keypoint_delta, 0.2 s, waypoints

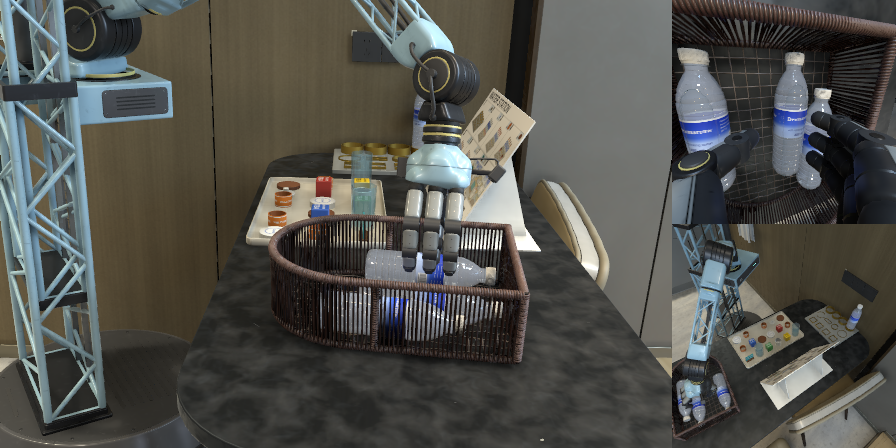R 161 418 1055, -5 96 -28, -19 -28 -94, 66, tips 0 -46 175, 30 43 178, 0 44 178, -30 43 178. Base. Camera 523, 1 33 94, 100 -2 0

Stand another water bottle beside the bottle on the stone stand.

R496521497500498495501501504t500500500i500500500m500500500r500501500 B500500500
